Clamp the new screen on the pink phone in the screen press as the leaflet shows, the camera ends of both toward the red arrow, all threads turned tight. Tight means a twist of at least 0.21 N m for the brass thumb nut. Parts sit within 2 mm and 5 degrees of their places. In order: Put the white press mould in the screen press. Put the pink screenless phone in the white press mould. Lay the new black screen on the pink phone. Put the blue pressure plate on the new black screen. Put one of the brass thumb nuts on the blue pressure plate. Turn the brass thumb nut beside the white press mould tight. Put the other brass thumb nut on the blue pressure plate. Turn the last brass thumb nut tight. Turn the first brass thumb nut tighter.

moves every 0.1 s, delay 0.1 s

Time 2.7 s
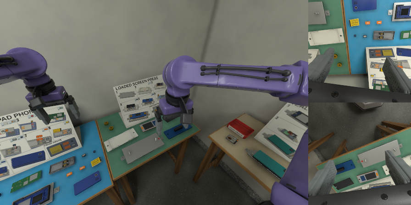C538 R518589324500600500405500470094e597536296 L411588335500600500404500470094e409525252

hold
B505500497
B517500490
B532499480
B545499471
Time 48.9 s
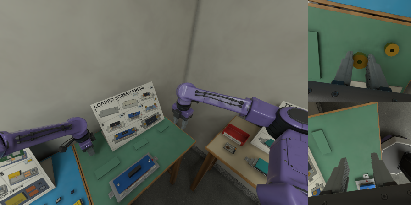C538 R536628362500600500563500423043e602570310 L416655339500600501437499578027e396555268

L536484446499494500500e496466476
L540494445499483499500
L540498450499471499500
L536500461499461499500
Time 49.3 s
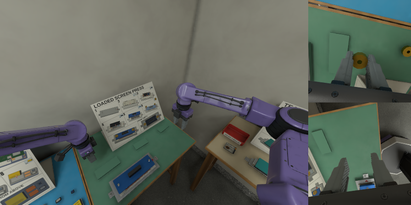C538 R536628362500600500563500423043e602570310 L426650323500600501430499572027e396544262

L532500472499455500500
L528500480499451500500e533475505
L526500484500450500500e534477505
L524500486500450500500
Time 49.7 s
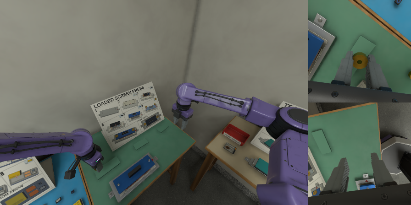C538 R536628362500600500563500423043e602570310 L436650314500600500405500532027e406536263

L524500486500450500500
L524500487500450500500
L524500487500450499500
L524500487500450500500
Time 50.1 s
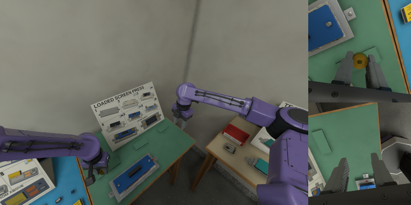C538 R536628362500600500563500423043e602570310 L444650310499600500402499479027e419529264

R500500500 L524500486500450500500e540486499
L524500487500450500500e540488498
L524499487500451500500
L524500487501451499500
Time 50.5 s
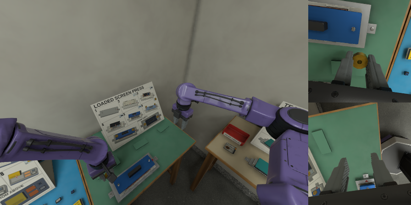C538 R536628362500600500563500423043e602570310 L451650306499600500427499431027e432525264

L523500488501453500500
L520505489500458500500
L516510491500465500500
L511515493500477499500
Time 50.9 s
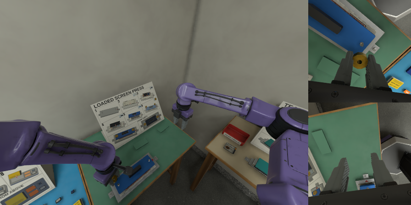C538 R536628362500600500563500423043e602570310 L458651302499600500468500405027e444524263

L506517496500487499500
L502513498
L500507499500498500500
hold
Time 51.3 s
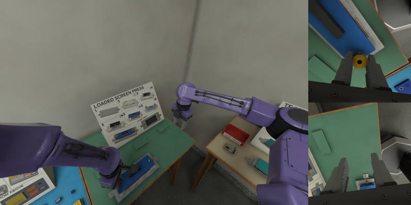C538 R536628362500600500563500423043e602570310 L461655301500600500484500401027e447526265

hold
L500500500
hold
hold
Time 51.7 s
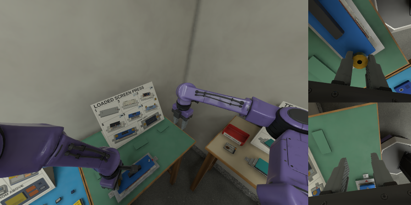C538 R536628362500600500563500423043e602570310 L460656301500600500484500401027e447526265

L500502500
L500503500
L500505500
L500506500
L500506500
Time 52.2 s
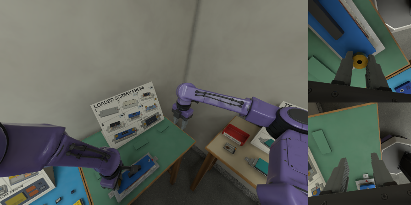C538 R536628362500600500563500423043e602570310 L460657301500600500484500401027e447527266

L500505500
L500503500
hold
hold
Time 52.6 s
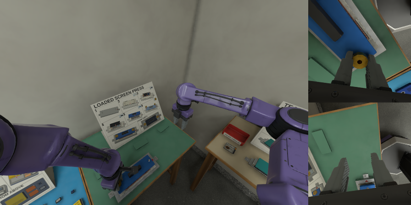C538 R536628362500600500563500423043e602570310 L460658301500600500484500401027e448528267

L500501500500513500500
L500501500500528500500
L500501500500546500500e480503505
L500501500500559500500
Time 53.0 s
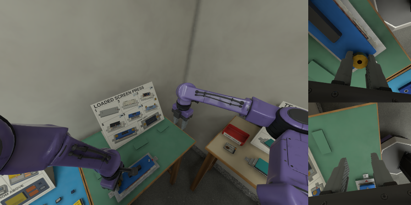C538 R536628362500600500563500423043e602570310 L460658301500600500468500405027e445528267

L500501500500567500500
L500501500500571500500
L500501500500572500500e464510507
L500501500500573500500
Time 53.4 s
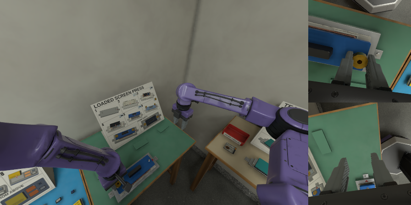C538 R536628362500600500563500423043e602570310 L461658301500600500415500448027e436529269

L500501500500573500500
L500501500499573500500
L500501500499573500500
L500501500500574500500e460522504
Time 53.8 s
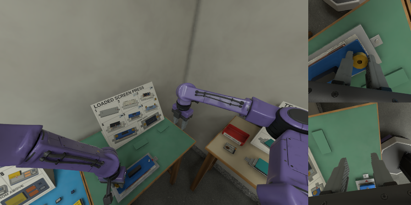C538 R536628362500600500563500423043e602570310 L461658301500600500403500523027e425534271

L499501500500574500500
L499501500500574500500
L499501500500573500500e465525502
L499501500500573500500
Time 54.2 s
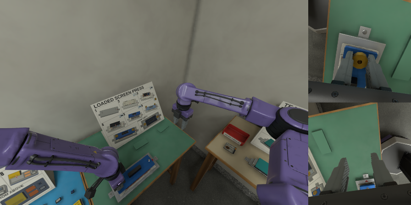C538 R536628362500600500563500423043e602570310 L461658301500600500448500586027e413540272

L499501500500573500500e471527501
L499501500500573500500
L499500500500573500500e476525499
L499500500500573500500
